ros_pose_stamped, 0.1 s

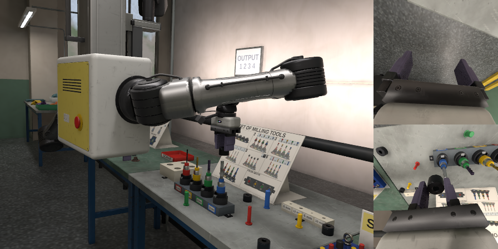R 378 -161 247, 0 -1 -100, 3 100 -1, 35. L 257 369 118, 0 0 -100, 0 -100 0, 94. Base. Camera -395 -918 458, 62 78 -13, 78 -62 4
right_pose: {position: {x: 0.3778, y: -0.1609, z: 0.2470}, orientation: {x: 0.013, y: 1.000, z: -0.006, w: 0.000}}
right_gripper: {position: 0.0352}
left_pose: {position: {x: 0.2568, y: 0.3686, z: 0.1181}, orientation: {x: -1.000, y: 0.000, z: 0.000, w: 0.001}}
left_gripper: {position: 0.0940}
base: {forward: 0.0000, left: 0.0000, turn_left: 0.000}

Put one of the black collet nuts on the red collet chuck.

right_pose: {position: {x: 0.3894, y: -0.0972, z: 0.2470}, orientation: {x: -0.161, y: 0.987, z: -0.002, w: 0.003}}
right_gripper: {position: 0.0227}
left_pose: {position: {x: 0.2566, y: 0.3686, z: 0.1180}, orientation: {x: -1.000, y: 0.000, z: 0.000, w: 0.000}}
base: {forward: 0.0000, left: 0.0001, turn_left: 0.000}
